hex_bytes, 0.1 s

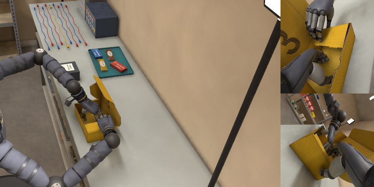R -55 1197 1145, 16 77 61, -56 -44 70, 58, tips 15 12 124, 21 85 125, 4 84 125, -12 81 122, -27 82 109. L -145 1243 1231, 0 100 0, -95 0 30, 52, tips 12 -13 124, 21 -79 125, 4 -81 125, -12 -83 122, -28 -85 109. Base. Camera 1260, 7 64 77, 99 -10 0

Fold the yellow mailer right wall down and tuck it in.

8037F58188C47C27E498C7FF8118008008008008007F48008008008008007EA8018008008008008008006EC800800800800800800800800800800800800800800800800800800
